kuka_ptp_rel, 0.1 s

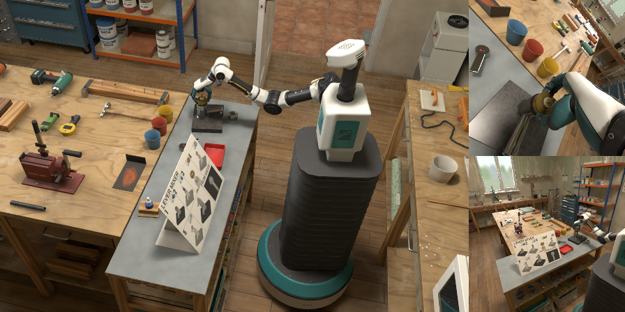R joints 44 22 80 24 -88 -8, 615 -377 141, -1 -1 -100, 100 8 -1, 43, tips 16 17 124, 24 75 125, 6 75 125, -9 41 58, -21 41 52. Torso joints 371. Base. Camera 431 1444 1607, 0 -70 -72, -100 -3 2

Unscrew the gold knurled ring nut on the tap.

PTP_REL {A1 3.08, A2 0.81, A3 -5.03, A4 5.35, A5 -1.88, A6 -10.38}
GRIP(27.8)
SET_thumb({thumb_x -0.1, thumb_y 1.9, thumb_z -0.1})
SET_index({index_x -0.1, index_y -1.0, index_z 0.0})
SET_ring({ring_x -1.0, ring_y 0.3, ring_z -0.2})
SET_little({little_x -0.3, little_y 0.9, little_z -1.0})
